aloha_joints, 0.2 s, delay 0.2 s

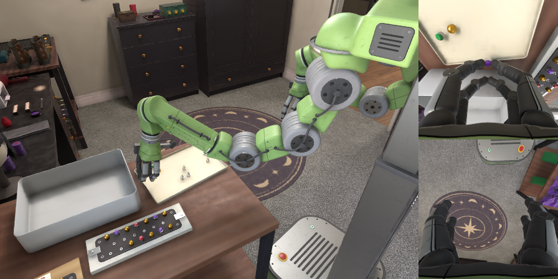R joints -11 -53 93 79 105 165 26, 361 -141 61, 0 0 -100, 0 100 0, 126, tips 18 -74 147, 18 74 147, -18 74 147, -18 -74 147. L joints 41 18 33 72 116 142 66, 460 579 62, 7 25 -96, -97 24 -1, 9, tips 18 11 147, 18 -13 146, -18 -6 146, -18 6 146. Torso joints 621. Base. Camera -209 836 705, 63 -51 -59, -65 -76 -4
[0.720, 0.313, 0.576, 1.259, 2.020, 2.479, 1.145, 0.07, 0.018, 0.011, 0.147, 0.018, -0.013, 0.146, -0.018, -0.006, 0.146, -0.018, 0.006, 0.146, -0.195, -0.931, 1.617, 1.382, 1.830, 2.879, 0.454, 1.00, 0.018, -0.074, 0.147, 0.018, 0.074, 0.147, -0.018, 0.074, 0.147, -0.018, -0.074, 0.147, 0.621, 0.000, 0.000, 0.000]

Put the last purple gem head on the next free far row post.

[0.890, 0.120, 0.730, 1.359, 1.970, 2.587, 0.902, 0.00, 0.018, 0.006, 0.145, 0.018, -0.004, 0.143, -0.018, 0.000, 0.143, -0.018, -0.001, 0.143, -0.195, -0.929, 1.615, 1.381, 1.830, 2.878, 0.455, 1.00, 0.018, -0.074, 0.147, 0.018, 0.074, 0.147, -0.018, 0.074, 0.147, -0.018, -0.074, 0.147, 0.621, 0.000, 0.000, 0.000]
